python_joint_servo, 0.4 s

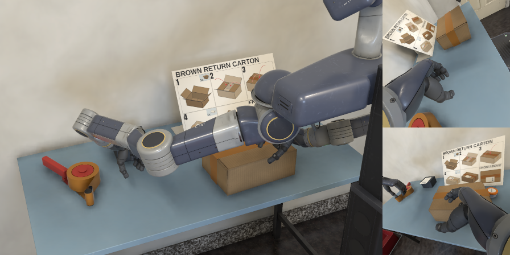R joints 39 39 -129 129 -30 -76 132, 300 85 170, 19 77 -61, 98 -17 9, 72, tips 15 3 125, 24 90 126, 6 90 126, -10 40 66, -21 39 60. L joints 65 75 -83 41 112 -93 -98, 467 464 118, -8 -4 -100, -27 96 -1, 40, tips 15 -19 125, 21 -74 125, 4 -74 125, -13 -75 122, -27 -76 109. Torso joints 570. Base. Camera -826 867 1053, 78 -37 -51, -44 -90 -2
right.servo_j([0.673, 0.677, -2.254, 2.246, -0.531, -1.329, 2.303])
right.gripper.move(0.072)
right.move_thumb(0.015, 0.003, 0.125)
right.move_index(0.024, 0.090, 0.126)
right.move_middle(0.006, 0.090, 0.126)
right.move_ring(-0.010, 0.040, 0.066)
right.move_little(-0.021, 0.039, 0.060)
left.servo_j([1.135, 1.314, -1.452, 0.719, 1.955, -1.628, -1.702])
left.gripper.move(0.040)
left.move_thumb(0.015, -0.019, 0.125)
left.move_index(0.021, -0.074, 0.125)
left.move_middle(0.004, -0.074, 0.125)
left.move_ring(-0.013, -0.075, 0.122)
left.move_little(-0.027, -0.076, 0.109)
torso.move(0.570)
base.move(0.000, 0.000, 0.000)

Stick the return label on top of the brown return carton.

right.servo_j([0.672, 0.676, -2.253, 2.245, -0.531, -1.330, 2.302])
right.move_thumb(0.015, 0.004, 0.125)
right.move_middle(0.005, 0.090, 0.126)
right.move_ring(-0.010, 0.040, 0.065)
left.servo_j([1.194, 1.251, -1.395, 0.777, 1.982, -1.525, -1.663])
left.move_middle(0.003, -0.073, 0.125)
left.move_ring(-0.012, -0.075, 0.122)
